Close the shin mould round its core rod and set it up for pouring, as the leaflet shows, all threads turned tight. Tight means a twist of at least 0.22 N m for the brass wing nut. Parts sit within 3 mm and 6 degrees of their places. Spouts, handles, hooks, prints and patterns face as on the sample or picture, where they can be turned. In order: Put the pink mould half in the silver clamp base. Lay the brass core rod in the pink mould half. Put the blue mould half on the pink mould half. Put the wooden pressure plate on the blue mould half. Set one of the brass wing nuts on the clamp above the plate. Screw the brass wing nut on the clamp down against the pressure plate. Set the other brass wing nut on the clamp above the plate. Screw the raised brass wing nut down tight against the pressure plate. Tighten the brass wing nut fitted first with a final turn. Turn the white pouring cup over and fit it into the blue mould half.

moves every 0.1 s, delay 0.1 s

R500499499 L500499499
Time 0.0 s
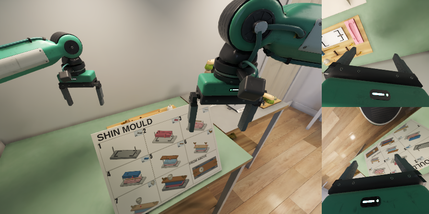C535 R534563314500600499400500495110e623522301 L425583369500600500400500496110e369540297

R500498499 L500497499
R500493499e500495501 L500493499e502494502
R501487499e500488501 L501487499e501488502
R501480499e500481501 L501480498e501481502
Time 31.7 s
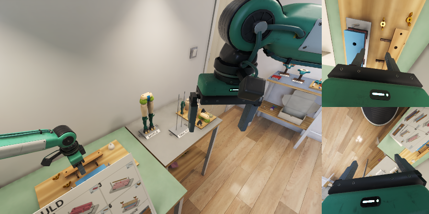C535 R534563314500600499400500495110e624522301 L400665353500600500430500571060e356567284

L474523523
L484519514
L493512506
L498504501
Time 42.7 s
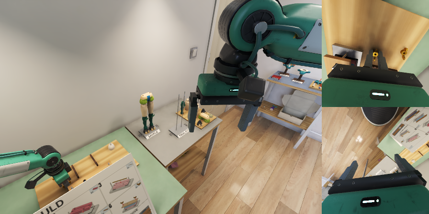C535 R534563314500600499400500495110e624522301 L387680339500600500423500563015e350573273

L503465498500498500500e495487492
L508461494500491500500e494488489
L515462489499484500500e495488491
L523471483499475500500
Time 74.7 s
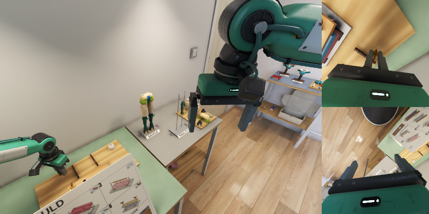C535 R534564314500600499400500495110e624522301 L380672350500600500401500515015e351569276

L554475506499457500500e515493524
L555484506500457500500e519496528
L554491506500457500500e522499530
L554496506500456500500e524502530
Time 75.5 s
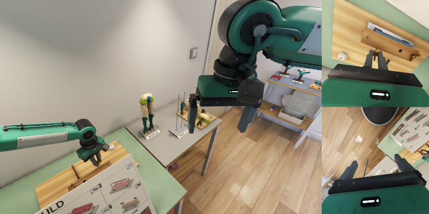C535 R534564314500600499400500495110e624523301 L424661357500600499451499413015e366566297

L520504502501484500500
L509503500500492500500
hold
hold
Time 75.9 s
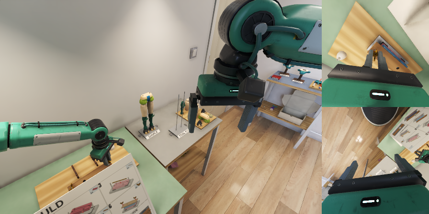C535 R534564314500600499400500495110e623522301 L433662359500600499476499403015e372567302

hold
hold
L500501500501500500500
L500502500
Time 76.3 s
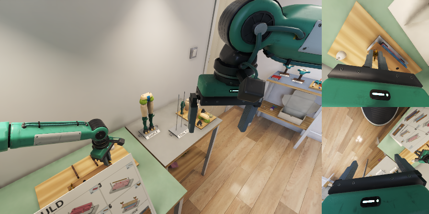C535 R534564314500600499400500495110e623522301 L433662359500600499477499403015e372567302

L500503499
L500503499
L500503499
L500502499
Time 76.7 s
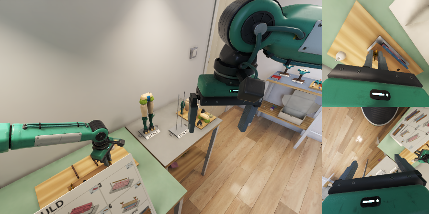C535 R534564314500600499400500495110e623522301 L433664359500600500477500403015e372568302

L500501499
hold
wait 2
L500500499
L500501499
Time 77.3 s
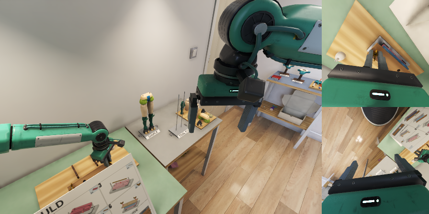C535 R534564314500600499400500495110e623522301 L433665359500600500477500403015e372568303

L500502499
L500501500500504500500
L500500499500524500500
L500500499501546500500e501499501
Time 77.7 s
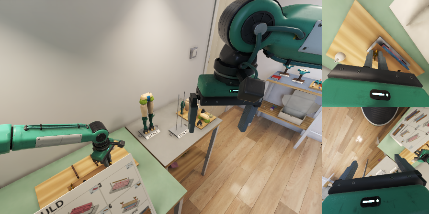C535 R534564314500600499400500495110e623522301 L433665359500600500472500404015e372569303

L500500499501559500500
L500500499500561500500e502498502
L500500499500561501500
L500500499500561501500e504499503
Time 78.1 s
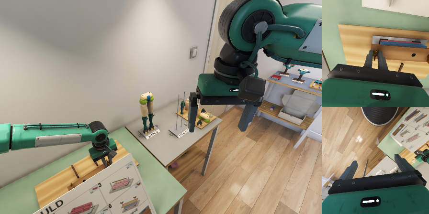C535 R534563314500600499400500495110e623522301 L433665359501600500416500446015e372567303

L500500500500561500500
L500500500500561500500e502498502
L500500500501561500500
L500500500501560501500e502497502
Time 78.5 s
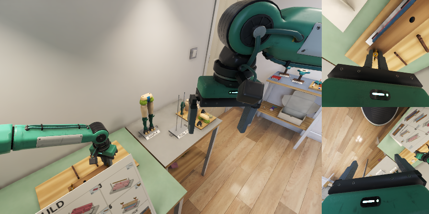C535 R534563314500600499400500495110e623523301 L433664359500600500408500540015e372566303

L500500500500561501500
L500500499500561501500e504499503
L500500499501561500500
L500500500501561500500e501498501
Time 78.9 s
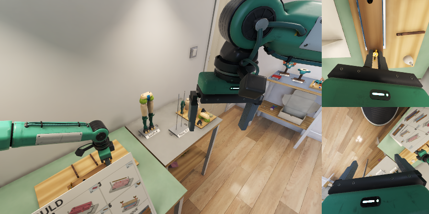C535 R534564314500600499400500495110e623522301 L433666359500600500471500596015e373567303

L500500499500561500500
L500500499500561501500e502498502
L500500499500561500500
L500500499500561500500e502499501
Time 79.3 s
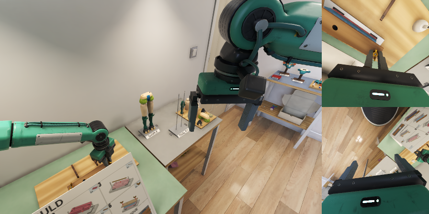C535 R534563314500600499400500495110e623522301 L433664359500600500545500589015e373565304

L500500499500560500500
L500500499501553500531
L500499499501512500500e502500502
L500499499500467500500
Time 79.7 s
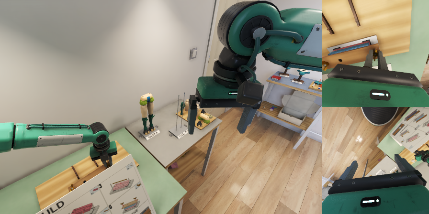C535 R534565314500600499400500495110e624523302 L433667359500600500596500526018e373567304

L501497500500443500500
L500498499500438499500e501501501
L500499498500438499500
L500499499500438500500
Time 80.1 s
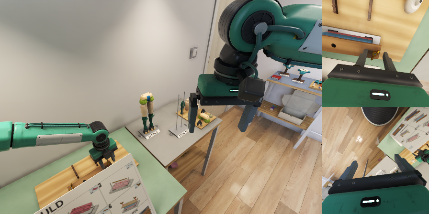C535 R534563314500600499400500495110e623522301 L433665359500600500553500585046e373565303

L500499499500438500500e501501501
L500499499500437500500
L501499499500437500500
L500499499499438499500e501502501
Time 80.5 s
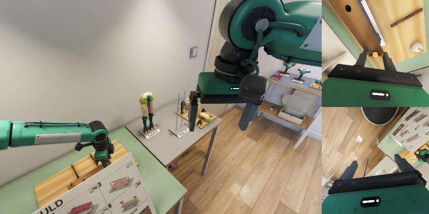C535 R534562314500600499400500495110e623522301 L433664359500600500478500598046e373565303

L500499499500438499500
L500499499500438500500
L501499499500438500500e502503501
L500499499500441500462
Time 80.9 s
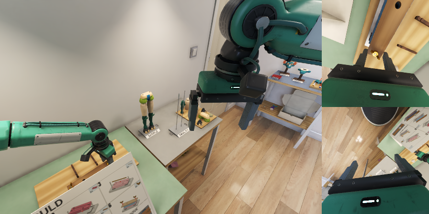C535 R534562314500600499400500495110e623522301 L433664359500600500410500544046e372566303

L501499500500461500500
L500501498500488500500
L500499500500521500500e503498503
L500499499500547500500
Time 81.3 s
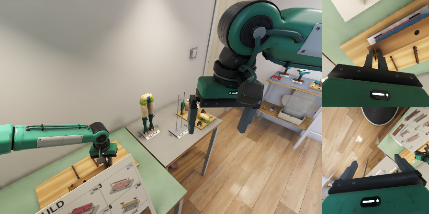C535 R534565314500600499400500495110e624523301 L433667359500600500400500490015e373569303

L500499499500560500500e502499502
L500499499500563500500
L500499499500563500500e502497502
L500499499501563500500
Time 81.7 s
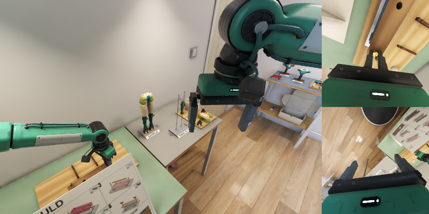C535 R534563314500600499400500495110e623522301 L433665359500600500421500561014e373567303

L500499499501563500500
L500499499500563501500e504499503
L500499499500563501500
L500499499501563500500e502497502
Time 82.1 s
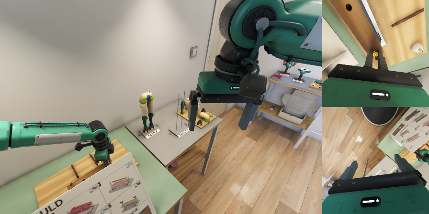C535 R534563314500600499400500495110e623522301 L433665359500600500499500600014e373566303

L500499499501563500500
L500499499501563500500e501500501
L500499499500562500500
L500499499500554500532e503498503
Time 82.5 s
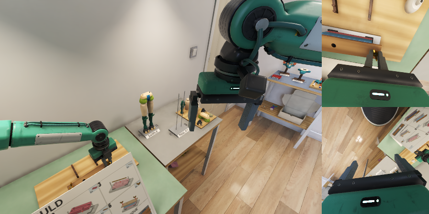C535 R534563314500600499400500495110e623522301 L433665359500600500578500563014e373565303

L500499499500513500500
L500499499500468500500
L500499499500443500500
L500499499500438500500e502501501
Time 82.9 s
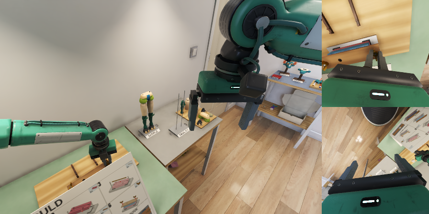C535 R534562314500600499400500495110e623522301 L433664359500600500590500544014e373564304

L500499499500438500500
L501499500500438500500
L501500499500438500500e501503501
L500498499500437500500
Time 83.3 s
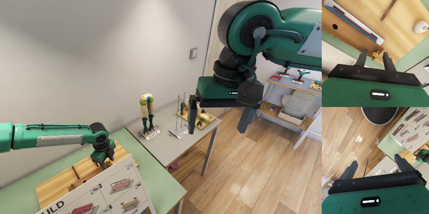C535 R534565314500600499400500495110e624523302 L433667359500600500523500597046e373568304

L500498499500437500500e500501500
L500498499500438500500
L500500499500438500500e501501501
L500500499500438499500
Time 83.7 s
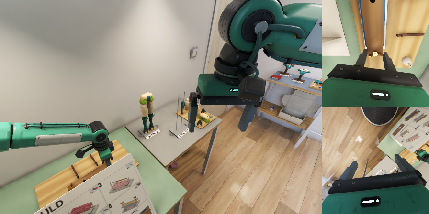C535 R534563314500600499400500495110e623523301 L433665359500600500430500571046e373567303

L501499499500438499500e501501501
L500498499499442500462
L500499499500461500500
L500500499500483500500
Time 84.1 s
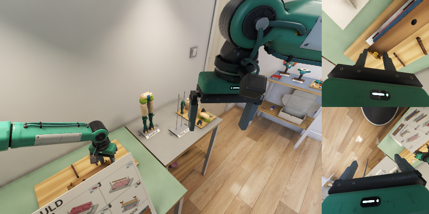C535 R534562314500600499400500495110e623522301 L433664359500600500400500503036e373566303

hold
L500499499
hold
hold
L500499499500525500500e502499501
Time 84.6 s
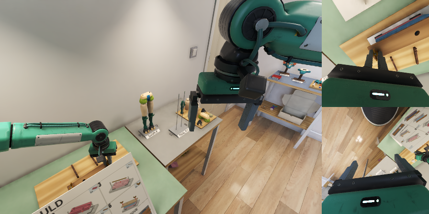C535 R534563314500600499400500495110e623522301 L433664359500600500401500488014e372567303

L500500499500550500500
L501500499500562500500e503498503
L500500499501562500500
L500500499501563500500e501499501
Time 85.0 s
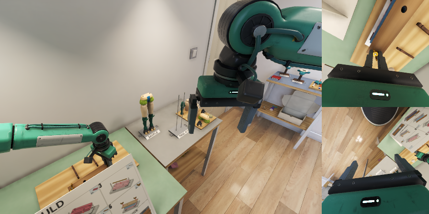C535 R534563314500600499400500495110e624521302 L433665359500600500415500552014e373566304

L500500499500563501500
L500500499500563501500e505498504
L500500499501563500500
L500500499501563500500
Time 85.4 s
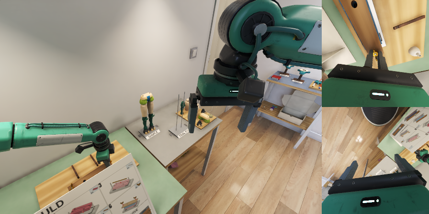C535 R534564314500600499400500495110e623523301 L433666359500600500488500599014e373567304

L500500499500562500500e501500501
L500499499500563501500
L500499499501563501500e502497502
L500499499501563500500
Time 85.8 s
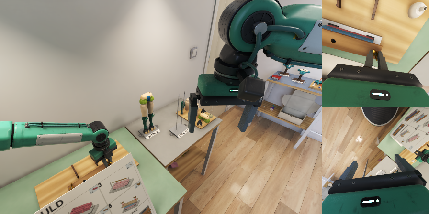C535 R534563314500600499400500495110e623522301 L433665359500600500578500563014e373565304

L500499499500554500532
L500499499500513500500e501500501
L500499499500468500500
L501499499500443500500e502501501
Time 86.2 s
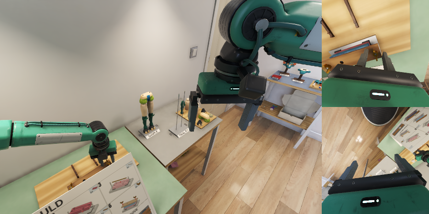C535 R534562314500600499400500495110e623522301 L433665359500600500594500535046e373564304

L501499499500438500500
L500499499500437500500e500501500
L500500499500438500500
L500498500500438500500e501502501
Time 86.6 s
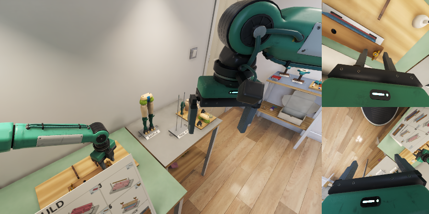C535 R534564314500600499400500495110e624522301 L433666359500600500533500594046e373566304

L501498499500438500500
L500499498500438500500e500501500
L500500499500438500500
L500499500500437500500e500501500
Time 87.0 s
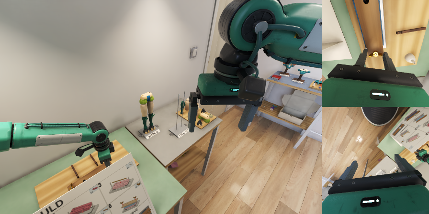C535 R534563314500600499400500495110e623522301 L433665359500600500438500579046e373566303

L500499499500437499500
L501499499500438499500e500501500
L500499499500442500462
L500499499500461500500
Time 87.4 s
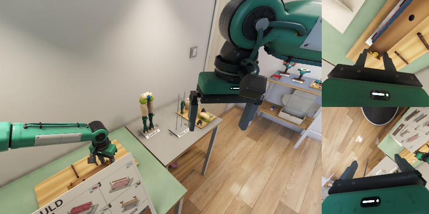C535 R534562314500600499400500495110e623522301 L433664359500600500400500503041e373566303

L500499499500487500500
L501499499500521500500e504499503
L500499499500548500500
L500499499500560500500e502498502
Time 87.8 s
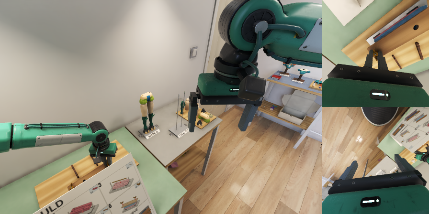C535 R534564314500600499400500495110e623523301 L433666359500600500401500511014e373568303

L500499499500562500500
L500499499500563501500e503499502
L500499499501563500500
L500499499501563500500e502497502
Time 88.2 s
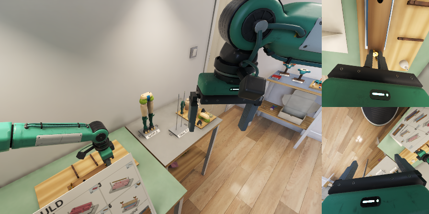C535 R534564314500600499400500495110e623523301 L433667359500600500446500584014e373568303

L500499499501563500500
L500499499500563501500e502499502
L500499499500562501500
L500499499501563501500e504499503
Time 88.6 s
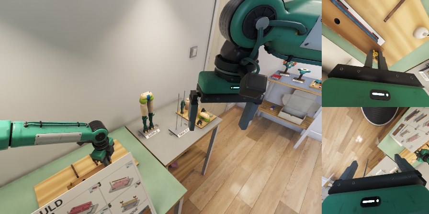C535 R534562314500600499400500496110e623522301 L433664359500600500533500595014e373565303

L500499499501563500500
Re500498501 L500499499500563500500e503498502
L500499499500554500532
L500499499500513500500
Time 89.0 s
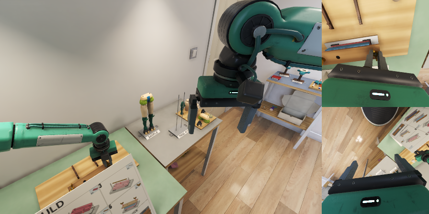C535 R534564314500600499400500495110e624522301 L433666359500600500594500535014e373566304

L500499499500468500500e501502501
L500499499500443500500
L501499499500438500500e501500501
L501499499500438500500
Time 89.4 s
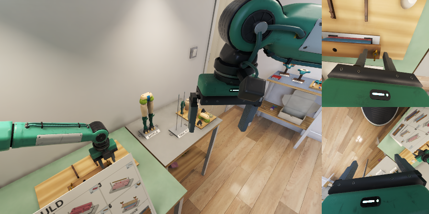C535 R534563314500600499400500495110e623522301 L433665359500600500562500578046e373565304

L501499499500438500500e501500501
L500499499500437500500
L500499499500437500500
L500499499500438500500e501502500
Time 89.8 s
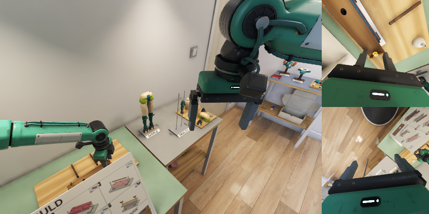C535 R534562314500600499400500495110e623521301 L433664359500600500489500599046e373565304

L500499499500438500500
L500499499500438500500e501500501
L500501498500438499500
L501498500500438499500e500502500
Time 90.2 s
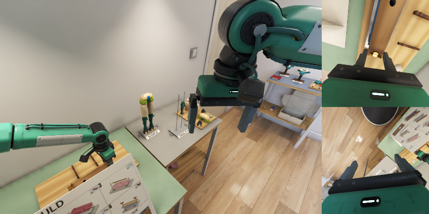C535 R534563314500600499400500495110e624521301 L433665359500600500416500554046e373566304

L500497500500441500462
L500499499500461500500
L500500498500488500500
L500500499500521500500e501499501
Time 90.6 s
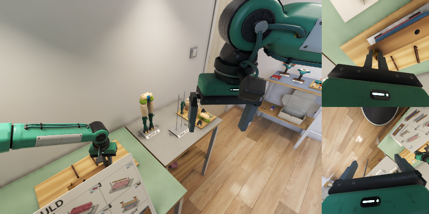C535 R534563314500600499400500495110e623522301 L433665359500600500401500489015e373567303

L500500499500547500500
L500500499500560500500e503498502
Re500499502 L500500499500563500500
L500500499500563500500e502498502
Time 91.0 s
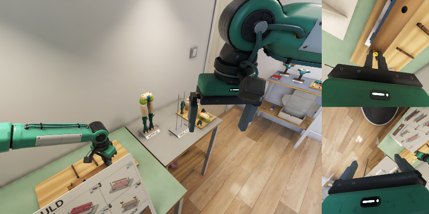C535 R534564314500600499400500495110e623523301 L433667359500600500415500552014e373568303

L500500499500563501500
L500500499501563501500e503498502
L501500499501563500500
L501500499500563500500e502498502
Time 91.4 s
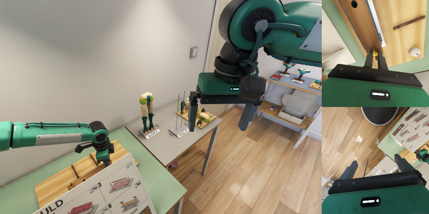C535 R534564314500600499400500495110e623523301 L433666359500600500487500599014e373567303

L500500499500563500500
L500500499500563500500e501498501
L500500499501563500500
L500500499501563500500
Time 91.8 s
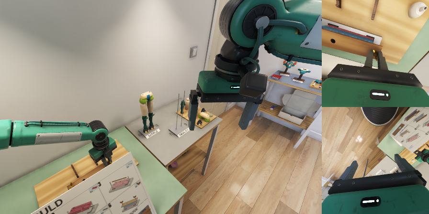C535 R534562314500600499400500495110e623522301 L433665359500600500570500571014e373565304

L500500499501558500500e501500501
L500500499500538500500
hold
hold
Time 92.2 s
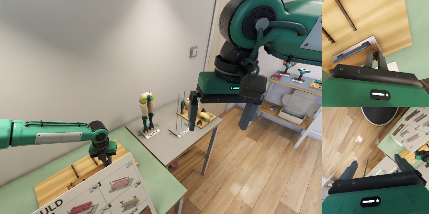C535 R534562314500600499400500495110e623522301 L433665359500600500599500512014e373564304

L500500499500500500500
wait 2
L500499499500475500532
L500499499500450500500e500502500
L500499499500438500500
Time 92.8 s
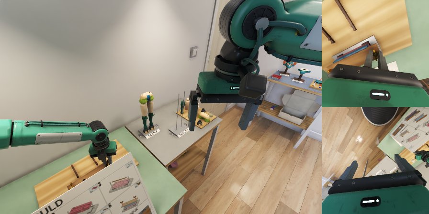C535 R534562314500600499400500495110e623522301 L433665359500600500594500533037e373564304

L500499499500437500500e501500501
L500499499500438500500
L500499499500438500500e501500501
L500499499500437500500
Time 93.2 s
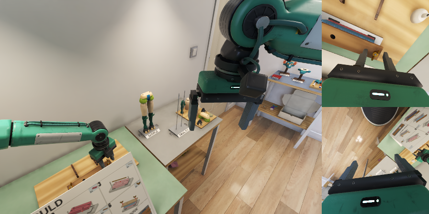C535 R534562314500600499400500495110e623522301 L433664359500600500533500594046e373564304

L500499499500437500500e501501501
L501498499500438499500
L501499500500438499500e500502500
L500499499500438500500
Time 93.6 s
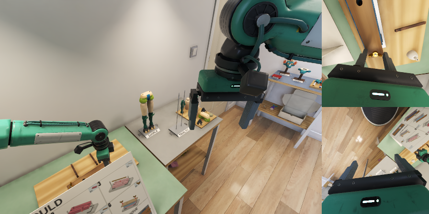C535 R534561314500600499400500495110e623521301 L433664359500600500447500585046e373564303

L500499499499438500500e502501501
L500499499499438500500
L500499500500441500462e501501501
L500501498500461500500
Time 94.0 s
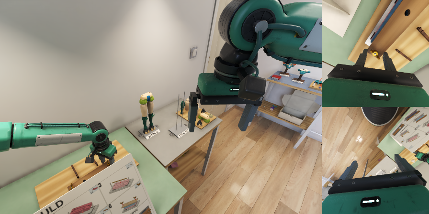C535 R534564313500600499400500495110e623522301 L433666359500600500403500523046e373567303

L501498499500487500500
L501498499500521500500
L500498499501548500500e501499501
L500498499501561500500
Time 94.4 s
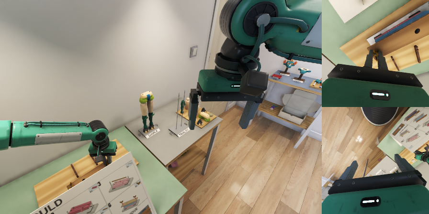C535 R534561314500600499400500495110e623521301 L433664359500600500400500501014e373565303

L500499499500563500500e503498502
L500499499500562500500
L500499499500563501500
L500499499501563501500e502500502
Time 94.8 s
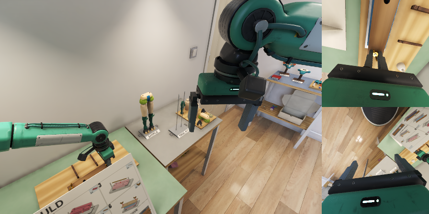C535 R534564313500600499400500495110e623522301 L433667359501600500437501578014e373567303

L500499499501563500500
L500498499500563500500e501498501
L500499499500562500500
L500499499501562500500e503497503
